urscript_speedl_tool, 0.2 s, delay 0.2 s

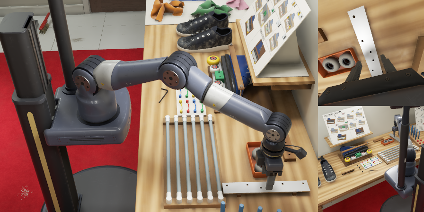R 309 1084 946, -1 100 1, 1 1 -100, 58. Base. Camera 1144, -2 63 78, 100 4 0

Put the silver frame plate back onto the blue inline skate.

speedl(in_tool([0.001, -0.002, 0.028, 0.00, 0.00, 0.00]), a=5)
rq_move(120)
set_base([0.000, 0.000, 0.00])
